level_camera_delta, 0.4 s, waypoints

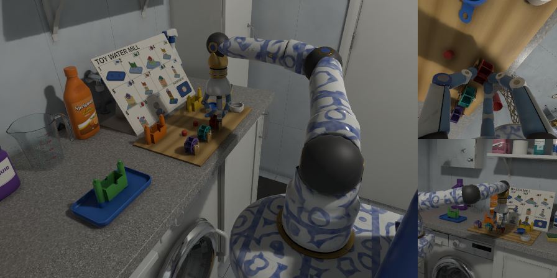R 25 495 934, 0 100 0, 88 -1 -47, 16, tips 0 -29 146, 7 6 145, -7 6 144. Base. Camera 559, -1 54 84, 100 2 0

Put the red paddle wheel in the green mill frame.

R500491500500500500485t500509497i495495497m506495496 B500500500
